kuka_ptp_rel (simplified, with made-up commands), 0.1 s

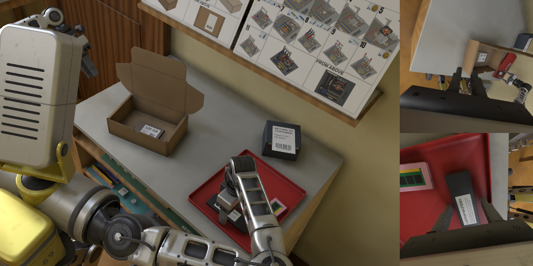R joints 123 81 -126 122 -87 85 -38, 344 -349 22, -1 0 -100, -98 22 1, 65. L joints 117 60 -108 80 134 -83 23, 488 276 169, 4 -57 -82, 6 -82 57, 22. Torso joints 296. Base. Camera -213 -483 929, 63 29 -72, 49 -87 7

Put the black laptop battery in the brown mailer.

R: PTP_REL {A1 -0.12, A2 0.00, A3 -0.05, A4 -0.01, A5 -0.10, A6 -0.14, A7 0.00}
